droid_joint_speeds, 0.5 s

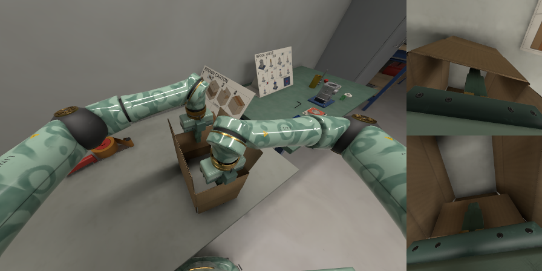R joints 84 26 -85 126 -142 118 37, 349 -64 163, 3 1 -100, 37 -93 0, 0. L joints 90 6 -85 70 -133 112 48, 528 -2 167, -4 -1 -100, 36 -93 0, 0. Torso joints 314. Base. Head -3 46. Camera 156 -4 571, 70 -4 -72, -5 -100 0

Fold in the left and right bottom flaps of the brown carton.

[0.06, 0.00, 0.03, 0.03, -0.01, 0.01, 0.02, 1.00, 0.04, 0.00, 0.03, -0.01, 0.09, 0.07, -0.04, 1.00, 0.000, 0.000, 0.000, 0.000, 0.00, 0.00]
